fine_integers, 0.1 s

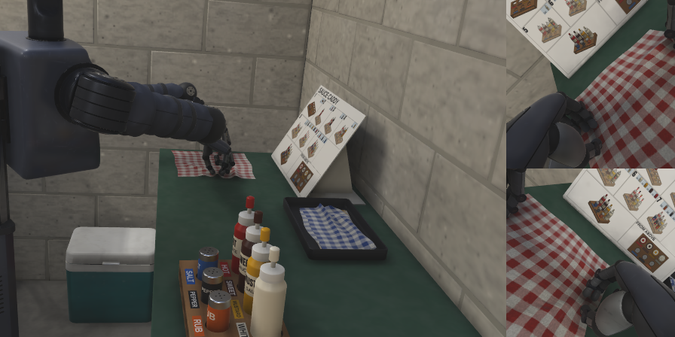R 606 104 13, 2 -1 -100, 90 -43 2, 12, tips 16 37 121, 23 63 123, 6 64 123, -10 40 63, -21 39 57. L 723 272 14, 2 -2 -100, -77 64 -3, 18, tips 16 -34 123, 21 -65 125, 4 -67 125, -13 -69 122, -28 -71 110. Base. Camera -407 -1200 605, 63 70 -33, 76 -64 9
60581,10370,1284,26376,16728,192,1198,1617,3653,12130,2318,6266,12337,637,6436,12264,-992,3989,6331,-2092,3923,5701,72291,27185,1382,-13346,28295,-383,1752,1567,-3350,12272,2096,-6513,12453,405,-6692,12462,-1272,-6916,12156,-2752,-7123,10959,0,0,0

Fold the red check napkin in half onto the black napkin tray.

60796,10379,1166,26376,16728,189,3164,1517,2153,12530,2349,6913,12572,638,6964,12547,-997,4022,6615,-2105,3928,5970,72498,27197,1158,-13377,28325,-314,3188,1499,-2428,12448,2096,-7113,12553,393,-7007,12648,-1270,-7029,12153,-2739,-7221,10957,8,0,-3
